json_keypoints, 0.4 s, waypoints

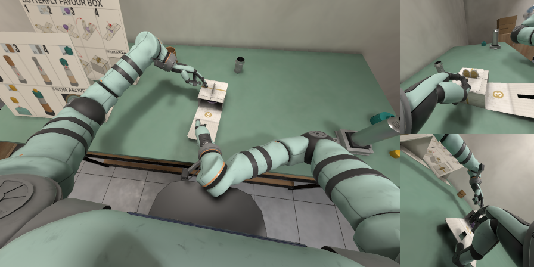R 359 56 39, 42 13 -90, 86 28 43, 31, tips 13 9 92, 13 70 93, 5 36 63. L 537 110 70, -49 -33 -81, -56 83 0, 0, tips 28 -65 79, 24 -92 102, 4 -34 53. Base. Camera 156 12 495, 41 9 -91, 15 -99 -3
{"right": {"points": [308.7, 40.1, 147.1, 336.5, 48.5, 27.8, 380.5, 62.9, 50.2], "thumb": [13.3, 9.1, 92.3], "index": [12.9, 69.8, 92.6], "middle": [4.8, 36.4, 62.8]}, "left": {"points": [595.3, 149.6, 167.2, 531.4, 118.7, 69.9, 542.6, 102.1, 69.9], "thumb": [27.8, -65.4, 79.4], "index": [23.9, -91.8, 102.3], "middle": [4.4, -34.0, 53.3]}, "base": [0.0, 0.0, 0.000]}

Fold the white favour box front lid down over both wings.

{"right": {"points": [309.4, 39.3, 133.3, 339.7, 49.2, 15.5, 377.3, 62.2, 34.5], "thumb": [13.3, 12.6, 90.8], "index": [13.5, 64.5, 91.0], "middle": [4.8, 36.4, 61.3]}, "left": {"points": [621.3, 137.4, 163.3, 557.6, 106.5, 65.9, 568.8, 89.9, 65.9], "thumb": [27.6, -65.6, 79.5], "index": [23.8, -91.5, 102.2], "middle": [4.5, -33.6, 53.9]}, "base": [0.3, -0.3, 0.000]}
